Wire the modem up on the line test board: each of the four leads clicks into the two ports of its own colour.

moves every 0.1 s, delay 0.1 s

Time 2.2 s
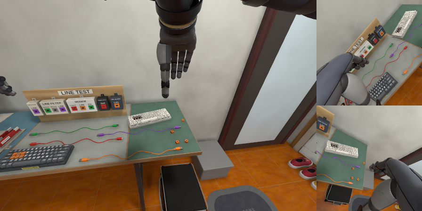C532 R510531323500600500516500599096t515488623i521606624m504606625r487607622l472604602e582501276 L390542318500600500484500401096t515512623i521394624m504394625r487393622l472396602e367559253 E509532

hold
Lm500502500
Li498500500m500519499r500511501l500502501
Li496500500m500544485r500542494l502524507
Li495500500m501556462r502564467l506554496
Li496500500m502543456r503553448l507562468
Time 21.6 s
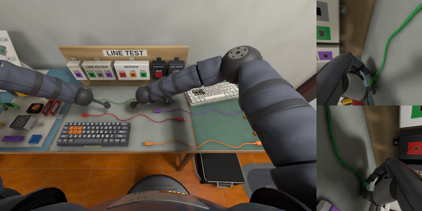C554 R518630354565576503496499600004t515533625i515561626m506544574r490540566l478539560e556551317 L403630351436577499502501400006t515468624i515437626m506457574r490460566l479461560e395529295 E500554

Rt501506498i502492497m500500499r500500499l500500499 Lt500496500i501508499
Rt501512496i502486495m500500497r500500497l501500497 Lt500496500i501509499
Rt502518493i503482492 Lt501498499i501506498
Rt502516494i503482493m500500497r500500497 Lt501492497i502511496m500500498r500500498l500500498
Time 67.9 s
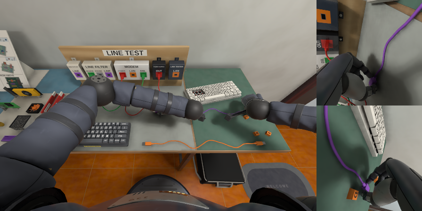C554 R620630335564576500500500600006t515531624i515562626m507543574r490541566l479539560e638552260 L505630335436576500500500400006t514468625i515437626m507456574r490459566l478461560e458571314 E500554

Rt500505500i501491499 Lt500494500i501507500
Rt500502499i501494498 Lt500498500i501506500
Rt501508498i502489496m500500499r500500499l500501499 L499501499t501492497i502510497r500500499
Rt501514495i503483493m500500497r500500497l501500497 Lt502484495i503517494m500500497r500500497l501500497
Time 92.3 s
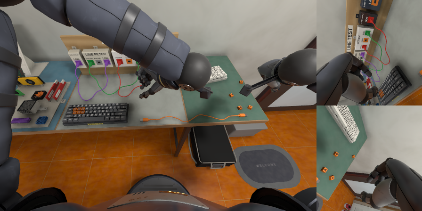C554 R605581329564577503495500600013t516527625i515567625m506543574r490540566l479539559e639542253 L490580322435576496505500400014t515474624i515433625m506457574r490460566l479461559e452503302 E500554

hold
R500512501 L500512501
R499524500 L500525501
R499538500 L500538502e504534520
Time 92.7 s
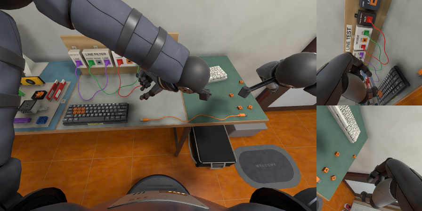C554 R605584329564577503495500600013t516527625i515567625m506543574r490540566l479539559e639542254 L490584322436576496505500400014t515474624i515433625m506457574r490460566l479461559e453504302 E500554

R499548501 L500548502e501551527
R499553501500499500500 L499554502e501558525
R499551500 L499553502e499558520
R500542499 L499543500e499549513
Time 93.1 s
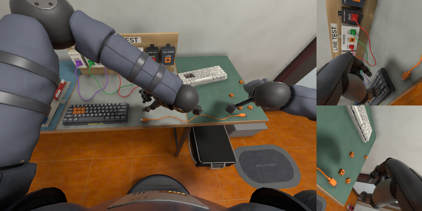C554 R605605329564577503495500600013t516527625i515567625m506543574r490540566l479539559e639546256 L490605323435576496506500400014t515474624i515433625m506457574r490460566l479461559e454523312 E500554

R500532499 L500532500e500534507
R499522500 L500522500e499523504
R500514500 L500515499e497517503
R499507500e500504502 L500508500500500499500
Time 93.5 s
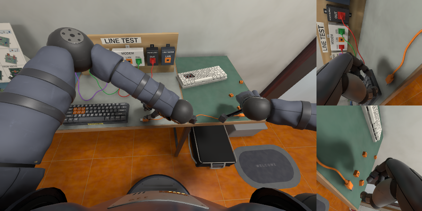C554 R605618329564577504495500600013t516527625i515567625m506543574r490540566l479539559e637549261 L490618323435576496506500400014t515474624i515433625m506457574r490460566l479461559e454540316 E500554

hold
R500500499499500500500
hold
hold
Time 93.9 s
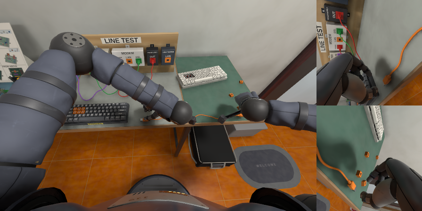C554 R605619329564577503495500600013t516527625i515567625m506543574r490540566l479539559e637550261 L490619323436577496506500400014t515474624i515433625m506457574r490460566l479461559e454543316 E500554

hold
hold
L499500500
hold
R500499500
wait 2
R500500500
R500503500 L500503499
R501509500501500500500 L499509499e499509501
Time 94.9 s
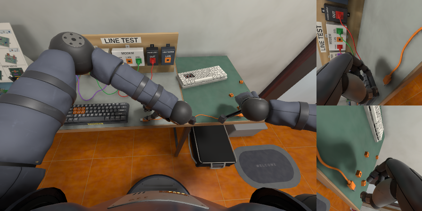C554 R605619329564577503495500600013t516527625i515567625m506543574r490540566l479539559e637550261 L490619323436577496506500400014t515474624i515433625m506457574r490460566l479461559e453543316 E500554

R501515500 L499514499e499517501
R501519500 L500518499501501500500e500520501
R500518501e497508506 L500518499e501518501
R500514500e498509503 L500514500500500500500e500513500
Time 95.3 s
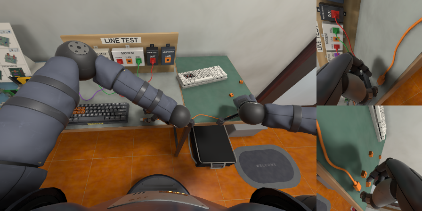C554 R605625329564577504495500600013t516527625i515567625m506543574r490540566l479539559e637551263 L490625323436577497505500400014t515474624i515433625m506457574r490460566l479461559e453549317 E500554

R500510499t499505500i500496500e500508500 L500510500t500496500i500504500e502508499
R500506500 L500506499
R500504500t500505500i500496500 L500504499t500496500i500504500
Rt500505500i500496500 Lt500496500i500504500
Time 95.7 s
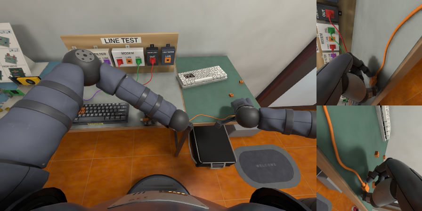C554 R605630329564577504495500600009t514530625i515565625m506543574r490540566l479539559e636555264 L489630323436576497505500400010t515471624i515435625m506457574r490460566l479461559e454553317 E500554

Rt501506500i500495500 Li500504500
Rt501506500 Lt501496500i501505500
Rt501507500i501494500 Lt501496500i501506500
Rt501507499i501493499 Lt500496500i501507500
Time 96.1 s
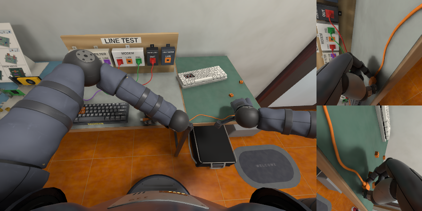C554 R605630329564577504495499600004t514534625i515563626m506543574r490540566l479539559e636555264 L490630323436577497505500400006t515468624i515437626m506457574r490460566l479461559e454553317 E500554

Rt501504499i501495499 Lt500496500i501508499
Rt502509496i502489496m500500498r500501498l500501499 Lt500499500i501507499
Rt502515494i503483494m500500497r500500497l501500497 Lt501494498i502510497m500500499
R500498499t502517494i503481493 L499498499t502488496i503516494m500500497r500500497l500499498
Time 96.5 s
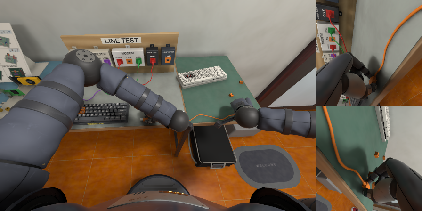C554 R605630329564577504494499600001t514536625i515562626m506544574r490540566l479539559e636555264 L490630323436577497505501400002t515465625i515439627m506457574r490460566l479461559e454553317 E500554

R500491498m500500497r500500497l501500497 L499491499t502484494i504520492l501500497
R500481500t502513495i503484494m500500497r500500497l501500497 L500481500t501486495i502515494m500500497r500500497
R499472501t501509497i502490497m500500497 L499472500t501490497i501509497m500500497r500500497l501499497e501469499
R496463502t501507498i502492498m500500497r500500497l500500498 L498463502t501492498i500507498m500500497l501500497e504452496
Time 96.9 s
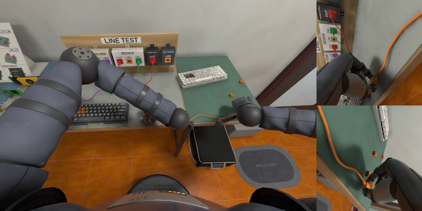C554 R605626329564577504495500600000t515537624i515560626m507544570r490540562l479539555e637553262 L490626323436577497505500400001t515465624i517442626m506457571r490460563l479461557e453550317 E500554

R495454503500499500500t501508498i501492498m500500497l500501498 L499455504500501500500m500500497r500500497e497450494
R492452505500495500500m500500497r500501498 L498452506500506500500m500500497r500499497l500500498e489457492
R489456506500488500500m500500497r500501498l500501499 L496455507500512500500m500500497e482463491
R485460508500484500500 L495460508499516500500e476467490
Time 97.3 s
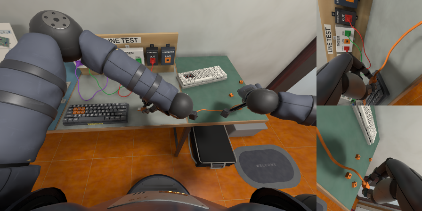C554 R603607331564577506491499600001t515536625i516561626m507544566r491540559l479540553e638549258 L489607325436577500501501400002t515465624i516441626m506456568r490460560l479461554e451530314 E500554

R484463510500483500500 L494464510500518500500m500499498r500499499l500499499
R481466512499482500500i501491497m500501499r499501499l500501499 L493467513500518500500
R478470514499482501500t501509497 L493470515500518500500
R475473516500482501500t501511496i501489496 L492473517500518500500
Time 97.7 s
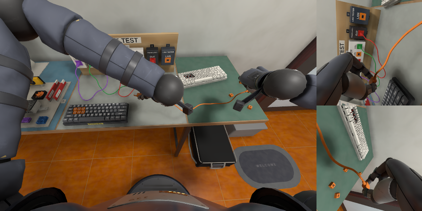C554 R595591336560577522466500594001t515536625i516561626m507544564r490541558l479540552e639546254 L487591330438577516475500403002t515465624i516441626m506456565r490459558l479460552e439517310 E500554

R473476517500482501500t501513496i502488496m500500499r500501499 L490476518500518500500t501491497i502510497m500500499r500499499l500499499
R471480518500482501500t501514495i502486495 L490480519499518499500t501489496i502512496m500500498e457500487
R469484520500483500500t502515495i503484495r500501499l500501499 L489484521499518499500t501487495i502513495r500499498
R467488522500483500500t502517494i503483494r500501499e491486521 L488488523500518500500t502486495i502515494
